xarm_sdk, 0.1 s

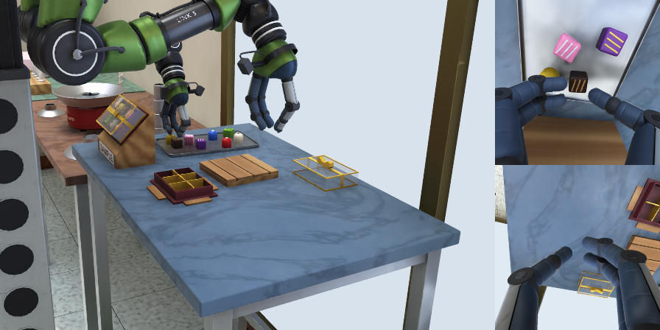R 342 -269 202, 0 0 -100, -34 94 0, 12, tips 0 -15 145, 12 14 147, -12 14 147. L 345 226 40, -1 -2 -100, 3 -100 2, 24, tips 0 21 130, 12 -20 131, -12 -20 131. Base. Camera -205 -1165 490, 46 82 -34, 88 -48 2
right.set_servo_cartesian([342.0, -269.3, 202.1, 179.9, 0.2, -160.1])
right.set_gripper_position(84)
right.move_thumb(0.0, -15.4, 145.4)
right.move_index(11.5, 14.1, 146.6)
right.move_middle(-11.5, 14.3, 146.5)
left.set_servo_cartesian([345.2, 225.8, 40.1, 178.9, 0.3, 1.9])
left.set_gripper_position(160)
left.move_thumb(0.0, 21.0, 129.7)
left.move_index(11.5, -19.8, 130.9)
left.move_middle(-11.5, -19.8, 130.9)
base.move(0.0, 0.0, 0.0)

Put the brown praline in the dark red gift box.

right.set_servo_cartesian([342.1, -269.3, 202.1, 180.0, 0.2, -160.2])
right.set_gripper_position(83)
right.move_thumb(0.0, -15.4, 145.3)
right.move_index(11.5, 13.8, 146.5)
right.move_middle(-11.5, 13.9, 146.5)
left.set_servo_cartesian([343.9, 225.1, 27.7, 178.9, -0.3, 1.9])
left.set_gripper_position(161)
left.move_thumb(0.0, 21.0, 129.8)
left.move_index(11.5, -19.6, 131.0)
left.move_middle(-11.5, -19.6, 131.0)
